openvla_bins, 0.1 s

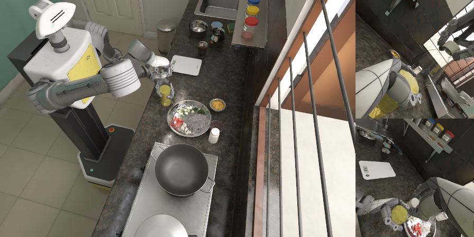R -84 -240 1181, -1 56 83, 95 -25 18, 23, tips 17 39 135, 26 79 136, 8 77 137, -11 43 71. L -78 -138 1270, 0 88 -48, -100 -1 -2, 40, tips 15 -28 132, 25 -99 138, 7 -69 136, -12 -82 131. Camera 1094, 1 -56 -83

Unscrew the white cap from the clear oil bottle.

128 128 128 128 128 128 48 123 101 135 128 129 129 129 141 133 127 128 132 128 128 128 128 128 128 61 128 128 128 128 128 128 128 128 128 128 126 128
